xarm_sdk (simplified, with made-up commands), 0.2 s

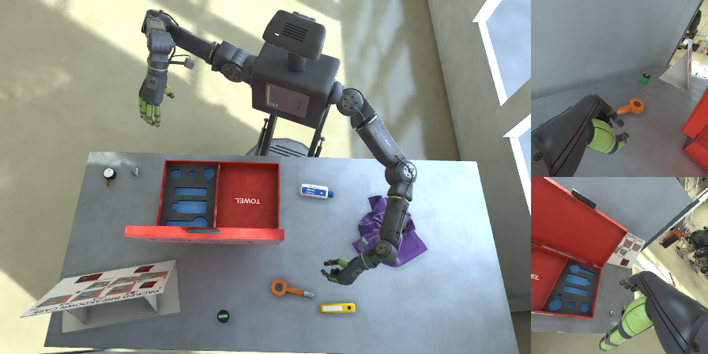R 338 -356 1224, 0 0 -100, 100 0 0, 96, tips 15 -12 123, 21 106 124, 4 106 125, -13 107 122, -28 104 102. L 578 336 921, -4 -73 -68, -100 6 0, 5, tips 15 -33 125, 15 -61 126, 6 -43 74, -10 -41 66, -21 -39 59. Base. Camera 877 191 2278, -38 -12 -92, -35 94 2
right.set_servo_cartesian([338.0, -356.1, 1223.8, -179.9, 0.0, 89.9])
right.set_gripper_position(850)
right.move_thumb(14.9, -12.0, 123.1)
right.move_index(21.1, 105.6, 124.2)
right.move_middle(3.9, 106.3, 125.3)
right.move_ring(-12.6, 106.7, 121.6)
right.move_little(-28.1, 104.3, 102.2)
left.set_servo_cartesian([578.3, 336.3, 920.8, 179.6, -47.0, -93.0])
left.set_gripper_position(40)
left.move_thumb(15.2, -32.5, 124.7)
left.move_index(15.4, -60.9, 125.8)
left.move_middle(6.5, -43.2, 73.9)
left.move_ring(-10.0, -40.7, 65.6)
left.move_little(-21.4, -39.4, 59.5)
base.move(0.0, 0.0, 0.0)

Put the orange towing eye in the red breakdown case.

right.set_servo_cartesian([338.3, -356.1, 1223.8, -180.0, -0.1, 89.9])
left.set_servo_cartesian([601.3, 316.9, 914.1, 179.1, -39.5, -90.6])
left.set_gripper_position(233)
left.move_thumb(15.3, -18.2, 124.7)
left.move_index(15.4, -75.5, 125.9)
left.move_middle(6.5, -43.2, 74.0)
left.move_ring(-9.9, -40.4, 64.8)
left.move_little(-21.0, -39.5, 58.8)
base.move(0.0, 0.1, 0.0)
